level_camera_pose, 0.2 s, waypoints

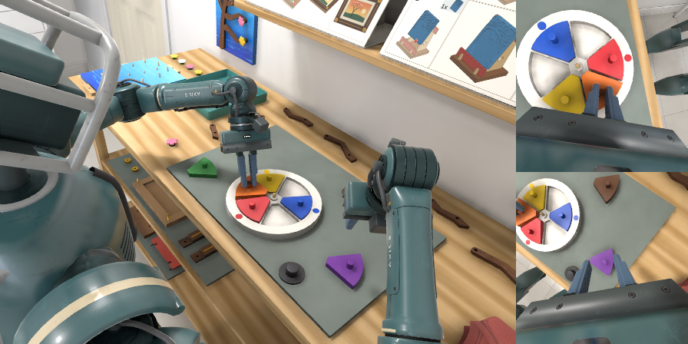R 214 488 486, 2 91 42, 100 0 -5, 40. L 6 572 696, 13 88 -45, -97 0 -26, 12. Base. Camera 628, 3 62 79, 100 -5 0
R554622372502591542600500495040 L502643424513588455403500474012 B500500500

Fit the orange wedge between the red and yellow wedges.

L501645424512588455403500474000 B499500500
